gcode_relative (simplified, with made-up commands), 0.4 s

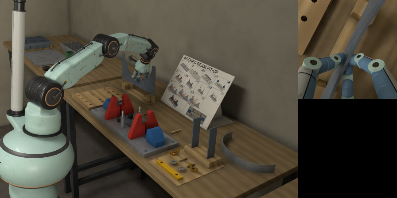R 643 302 966, 0 43 -90, 100 0 0, 0, tips 0 -11 145, 4 4 146, -5 4 145. Base. Camera -456 -1352 1706, 53 75 -40, 82 -57 4

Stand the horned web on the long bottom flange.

G91 G1 X-55.2 Y-56.2 Z37.8 A0.0 B0.0 C0.0 S40.9
